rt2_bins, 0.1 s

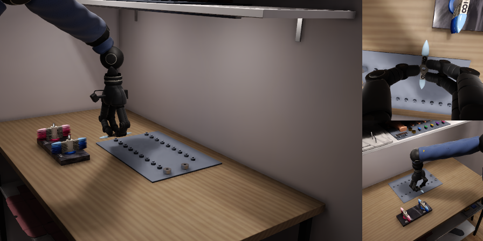R 610 -731 79, -3 -6 -100, 60 80 -6, 10, tips 0 -17 158, 15 15 160, -15 16 160. Base. Camera -592 -1293 534, 92 26 -29, 28 -96 3

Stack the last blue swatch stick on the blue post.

0 120 142 135 128 128 128 255 128 128 128 128 128 128 128 128 128 128 128 128
